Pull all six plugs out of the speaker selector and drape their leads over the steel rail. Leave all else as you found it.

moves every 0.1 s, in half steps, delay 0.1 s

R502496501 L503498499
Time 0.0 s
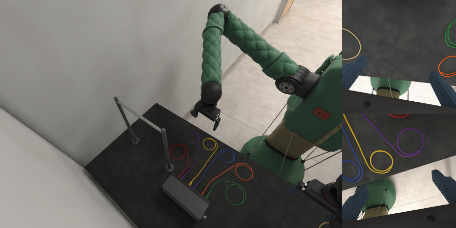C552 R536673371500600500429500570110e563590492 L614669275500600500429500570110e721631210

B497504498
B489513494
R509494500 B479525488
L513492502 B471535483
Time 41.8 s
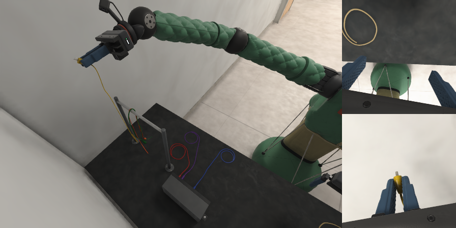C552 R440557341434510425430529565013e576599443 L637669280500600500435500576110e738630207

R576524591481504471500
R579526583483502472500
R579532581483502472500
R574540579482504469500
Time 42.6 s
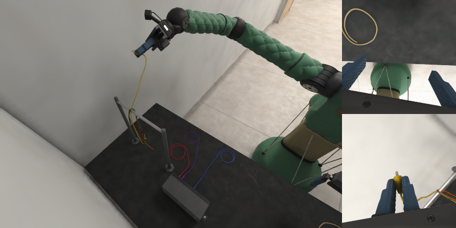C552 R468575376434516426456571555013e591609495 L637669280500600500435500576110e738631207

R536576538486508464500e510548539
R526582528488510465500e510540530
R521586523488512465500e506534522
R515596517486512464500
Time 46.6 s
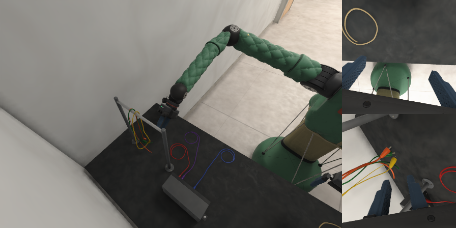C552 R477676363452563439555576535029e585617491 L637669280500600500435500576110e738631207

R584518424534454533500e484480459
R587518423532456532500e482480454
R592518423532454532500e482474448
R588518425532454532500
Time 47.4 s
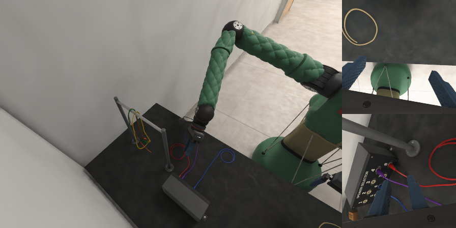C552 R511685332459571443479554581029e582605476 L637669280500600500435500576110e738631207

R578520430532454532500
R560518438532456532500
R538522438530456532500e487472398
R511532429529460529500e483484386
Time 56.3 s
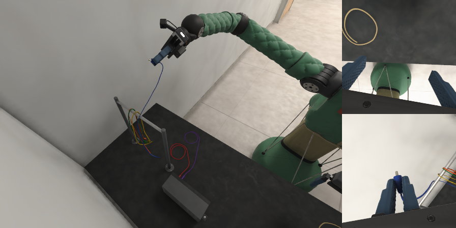C552 R482580370435518426462577552013e596606501 L637669280500600500435500576110e738631207

R526582528488512465500
R521588523488512465500
R513596516488512465500
R508606512486512464500
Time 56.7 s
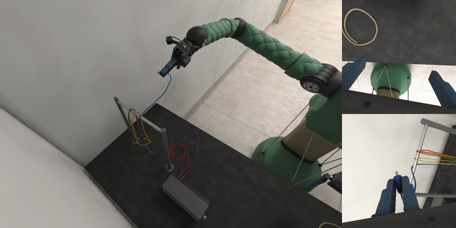C552 R486598376435527429487588546013e599615509 L637669280500600500435500576110e738631207

R504606506487512467500
R501610503486512466500e490528498
R501602496487512467500e487518490
R498602495486512464500
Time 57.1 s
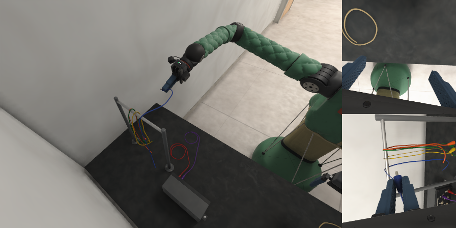C552 R486621377436536432513592537013e599623512 L637669280500600500435500576110e738631207

R497590492488510465500
R494588487488512465500
R490588481489512468500
R486590477490512470500
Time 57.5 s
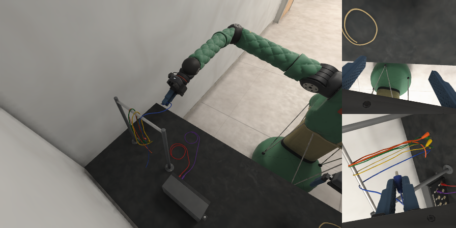C552 R484641374441545433538589526013e597625511 L637669280500600500435500576110e738631207

R480592470493512475500
R474598462496512477500e459470430
R469598453496512477500
R467592448496514477500
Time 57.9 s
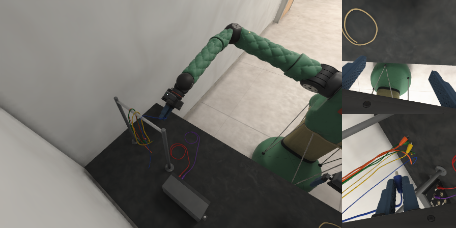C552 R479662367445553436556581518013e592620502 L637669280500600500435500576110e738631207

R464584445496514479500
R466574445497512480500
R471560454499510482500
R479540466498508488500
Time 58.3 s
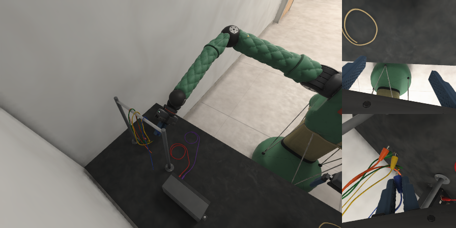C552 R471680356448560439570571510013e583615484 L637669280500600500435500576110e738631207

R490518481499504493500
R500502494
hold
hold
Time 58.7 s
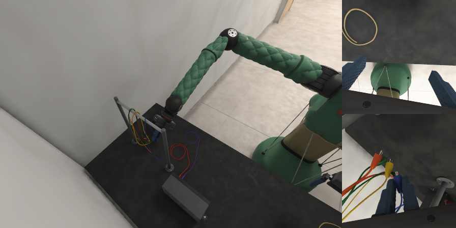C552 R468685353449562440573568508013e579615477 L637669280500600500435500576110e738631207

hold
hold
hold
R504496501500502500516
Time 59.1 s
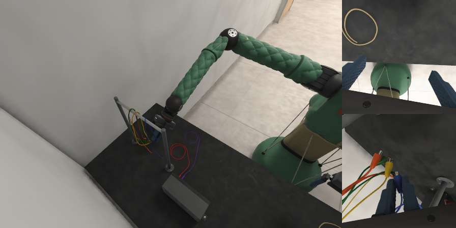C552 R468685353449562440573568508013e579615476 L637669280500600500435500576110e738631207

hold
R504494500
hold
hold
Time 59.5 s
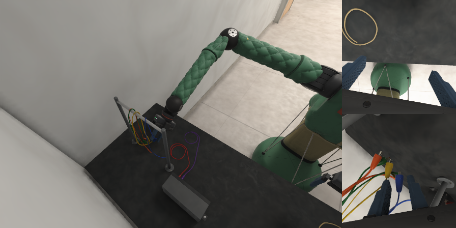C552 R468685353449562441573568507029e579615476 L637669280500600500435500576110e738631207

hold
R510488506501496503500
R522474520504492506500
R539460531509488510500
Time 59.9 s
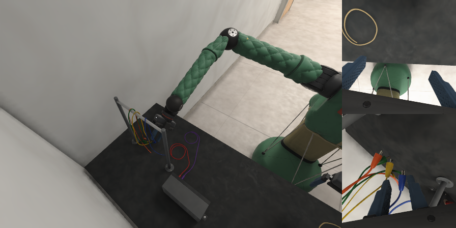C552 R469684354449562440573568509029e579615477 L637669280500600500435500576110e738631207

R562450527512484513500
R572454514519476518500
R560472496526464526500
R548492478533456531500
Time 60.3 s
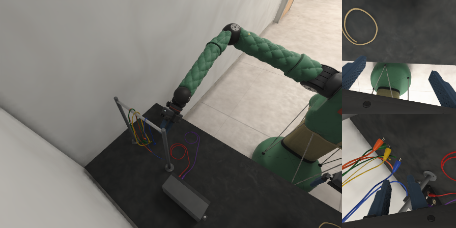C552 R481675358451563440562574526029e585614488 L637669280500600500435500576110e738631207

R547504463534454533500
R554506453532454532500e486496471
R560506448533452535500
R562506447533452535500
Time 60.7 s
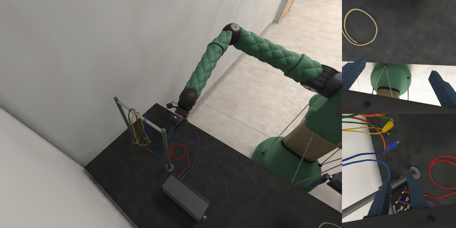C552 R490677350456566440529574560029e585614487 L637669280500600500435500576110e738631207

R560506447533454535500
R562508443534454533500
R559508444534454533500
R556508447532454532500
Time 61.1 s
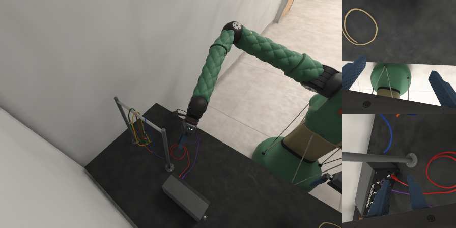C552 R502679339459570442488559580029e583608481 L637669280500600500435500576110e738631207

R550506451532454532500
R542508454534454533500
R531510454532454532500
R518518449530456532500
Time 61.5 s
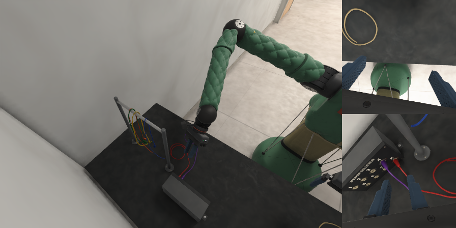C552 R511682329460574446449532580029e582602471 L637669280500600500435500576110e738631207

R499528439527462528500e475494406
R485532436524466525500
R482528449519474518500
R485516472512484513500
